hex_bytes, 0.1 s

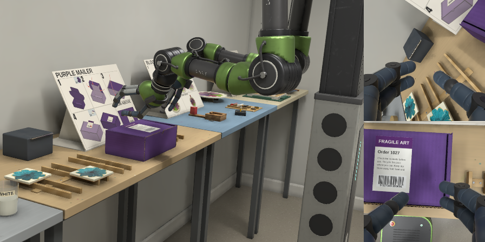R -36 334 1752, -36 92 15, 31 -3 95, 40, tips 0 -29 146, 12 27 147, -12 28 147. L -169 298 1508, -82 48 32, 55 80 23, 23, tips 0 21 145, 12 -20 146, -12 -20 147. Base. Camera 491, 1 21 98, 100 -6 0

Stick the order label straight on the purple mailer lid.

7EA92A79F80B84484BAE9800800800800800800800800800802800805800800800D03800800800800800800800800800800800800
